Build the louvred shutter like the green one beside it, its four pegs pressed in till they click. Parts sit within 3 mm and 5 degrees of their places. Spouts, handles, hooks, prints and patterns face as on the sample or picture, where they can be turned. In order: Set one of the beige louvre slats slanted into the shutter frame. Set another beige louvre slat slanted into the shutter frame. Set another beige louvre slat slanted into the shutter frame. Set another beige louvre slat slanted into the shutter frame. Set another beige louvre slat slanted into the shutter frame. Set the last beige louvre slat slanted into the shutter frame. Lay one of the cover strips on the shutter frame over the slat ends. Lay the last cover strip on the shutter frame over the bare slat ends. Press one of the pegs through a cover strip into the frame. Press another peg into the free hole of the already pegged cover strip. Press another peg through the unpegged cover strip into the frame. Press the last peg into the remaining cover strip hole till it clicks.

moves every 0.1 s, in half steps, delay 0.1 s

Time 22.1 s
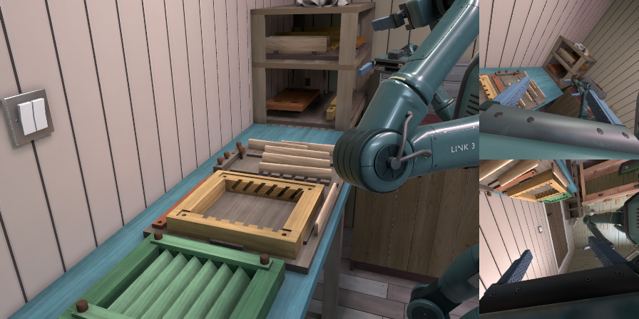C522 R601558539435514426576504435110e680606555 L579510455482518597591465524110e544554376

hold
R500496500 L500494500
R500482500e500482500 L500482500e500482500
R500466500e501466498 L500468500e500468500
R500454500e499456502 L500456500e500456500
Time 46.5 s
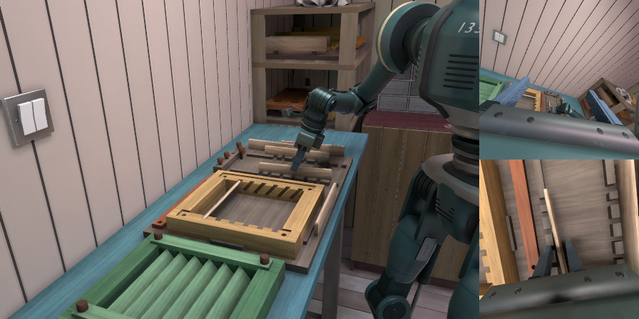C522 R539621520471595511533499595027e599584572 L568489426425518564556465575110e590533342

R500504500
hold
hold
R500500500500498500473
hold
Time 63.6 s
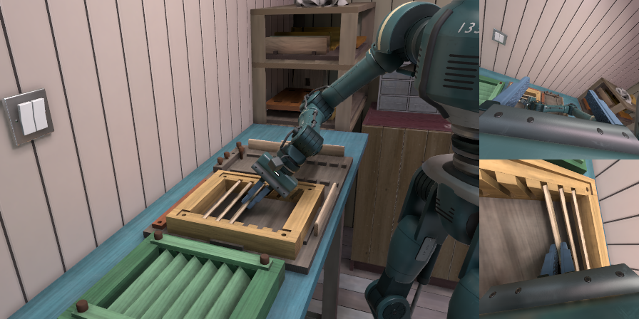C522 R502624469433574496428437530015e557582543 L568489426425518564556465575110e590533342

hold
R505488498e492494498
R520472493502500501500e490492497
R536460501498506499500
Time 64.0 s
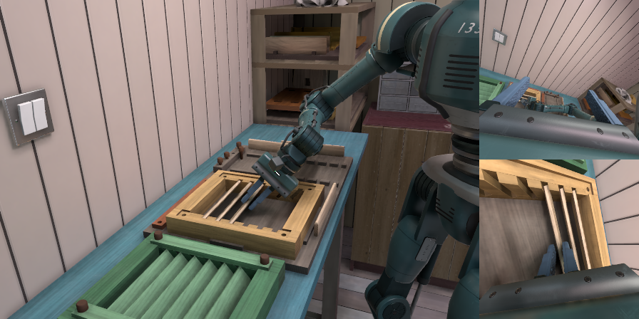C522 R503622468433574496428437530015e556581543 L568489426425518564556465575110e590533342

R550456525492516498500
R555466550488524496508
R546480566485530494500
R540492574484532491500
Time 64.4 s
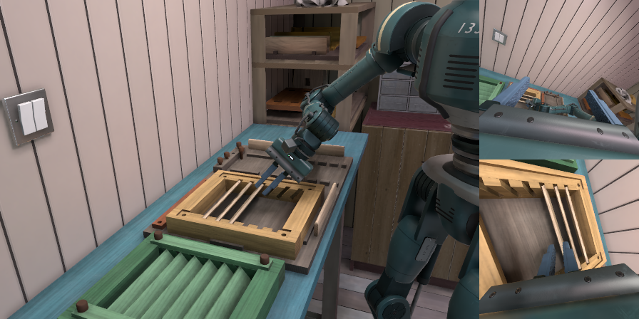C522 R513613475434576500432441543023e560581550 L568489426425518564556465575110e590533342

R536496576486532492500
R536496576485532494500
R538498577485532494500
R538498577485532494500e537474561
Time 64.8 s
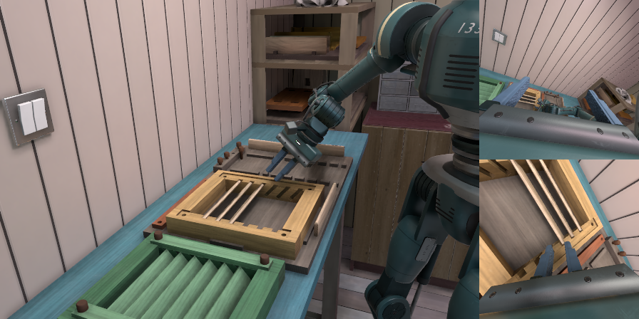C522 R521612490439579506441449563023e567580559 L568489426425518564556465575110e590533342

R536496576485532494500
R536496576485532494500
R538498577484532491500
R539498576484532491500
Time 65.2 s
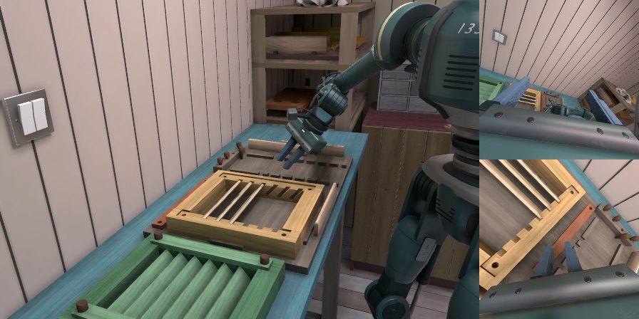C522 R530611509445583512459461583023e579570577 L568489426425518564556465575110e590533342

R533498568485530494500
R519498544491518495500
R507500517
R499500502500502500500
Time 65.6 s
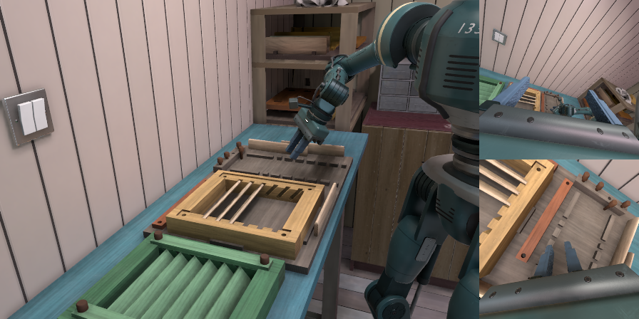C522 R536610521451586513473470591023e584559585 L568489426425518564556465575110e590533342

hold
R500500500
R500510500
R501526503
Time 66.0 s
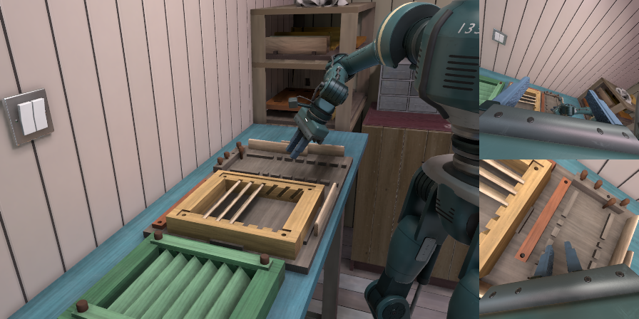C522 R536611521451586514473470592023e584560585 L568489426425518564556465575110e590533342

R501536503500502500500
R502534501
R500526500
R500516500
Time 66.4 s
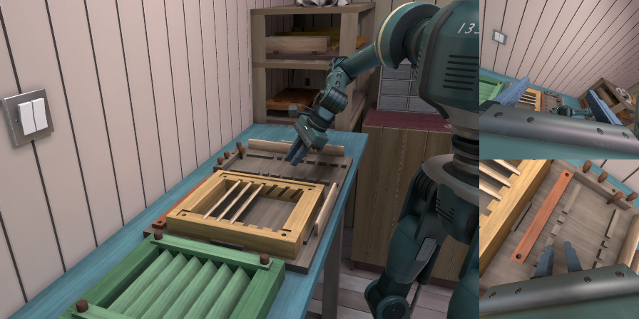C522 R536618521451586514474470592023e586563584 L568489426425518564556465575110e590533342

R500508500
hold
hold
R500500500500500500477
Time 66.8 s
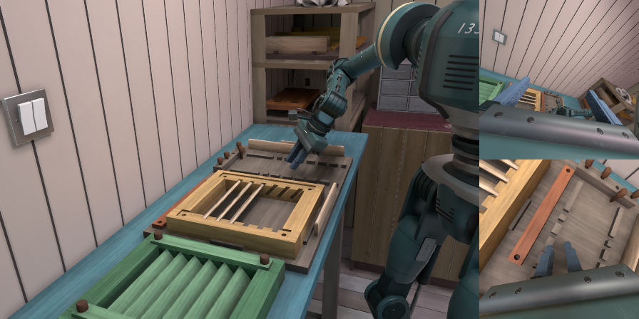C522 R536619521451586514474470592023e586563584 L568489426425518564556465575110e590533342

hold
hold
hold
hold
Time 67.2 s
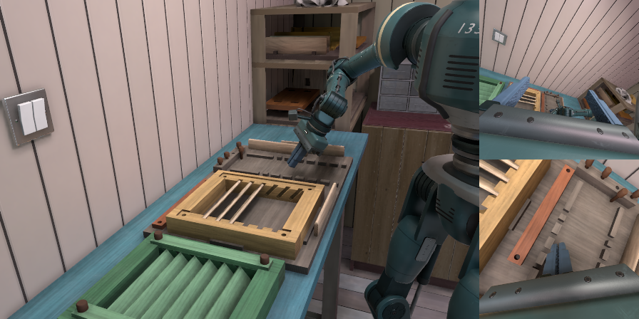C522 R536619521451586514474470592000e586563584 L568489426425518564556465575110e590533342

hold
R500496500
R500476500
R498450499502498501500
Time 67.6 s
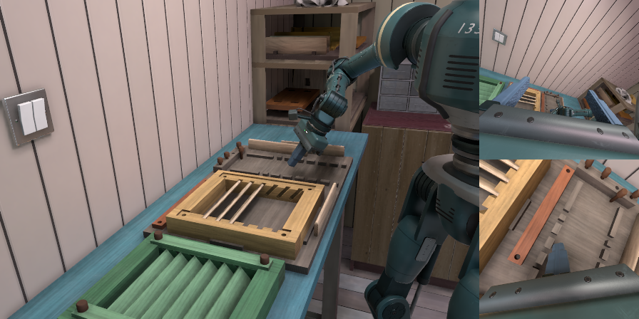C522 R536617521451586514474470592000e585562584 L568489426425518564556465575110e590533342

R495444493502496501500
R495466493
hold
hold
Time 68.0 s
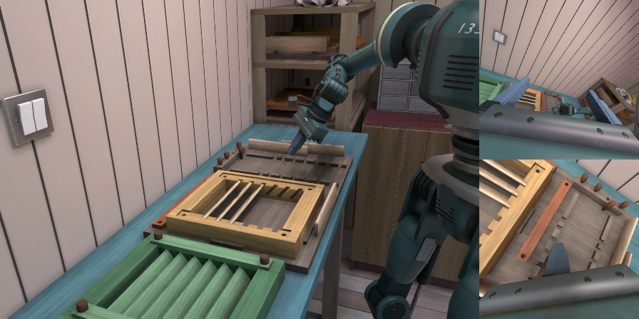C522 R535609520451586514472469591000e584561584 L568489426425518564556465575110e590533342

hold
R496494516498506499527
R493488535495514497500
R489492558490522497500
R487500575487530495500
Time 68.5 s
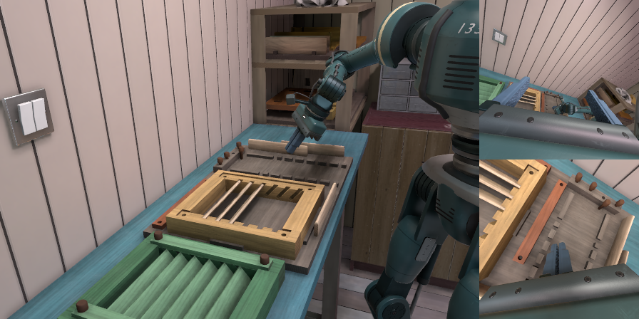C522 R534608525453587515479472594012e586551588 L568489426425518564556465575110e590533342

R486506581485532494500
R486506581484532496500
R486506581484534496500
R486506581487534495500
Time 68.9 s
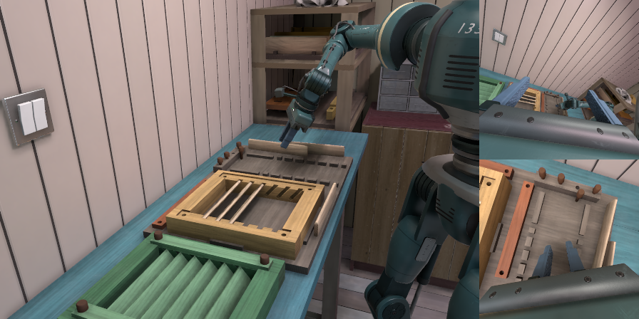C522 R531609543460590517502483599027e589525592 L568489426425518564556465575110e590533342

R485506583487532495500e515432497
R485506583484532496500
R485506578486532497500
R487508570488530496500
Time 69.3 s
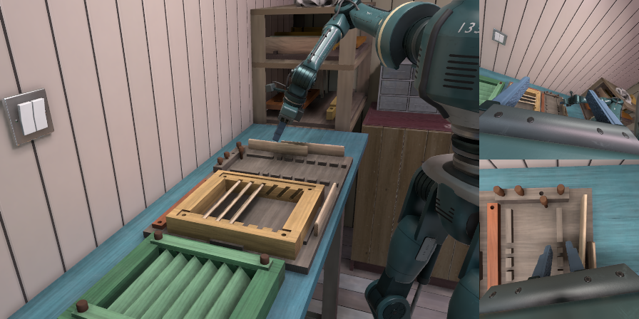C522 R528610559466593516525492597027e591515591 L568489426425518564556465575110e590533342

R490510556490524497500
R493512542493516496500
R497512523496510498500
R500512509498504499500
